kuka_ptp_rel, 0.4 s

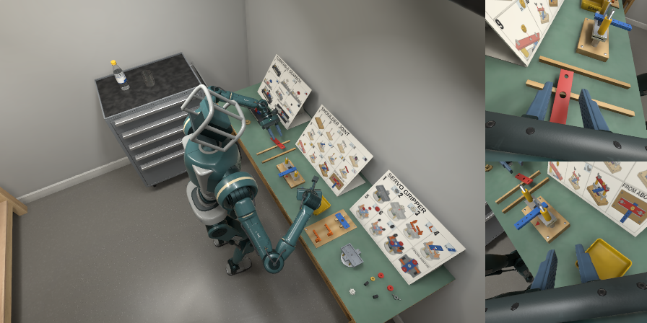R joints 1 56 6 125 -93 75 -29, 400 -246 146, 35 61 -71, 86 -51 -1, 30. L joints 68 59 -90 87 -41 52 -86, 483 194 64, 6 -81 -58, -100 -9 2, 42. Torso joints 424. Base. Camera -142 -837 1427, 21 56 -80, 90 -43 -6

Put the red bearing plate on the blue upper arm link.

R: PTP_REL {A1 -1.52, A2 0.15, A3 1.69, A4 -0.46, A5 0.80, A6 0.16, A7 -1.32}
L: PTP_REL {A1 -0.71, A2 -0.77, A3 0.09, A4 -1.24, A5 0.28, A6 0.47, A7 -1.30}
L: GRIP(42.7)
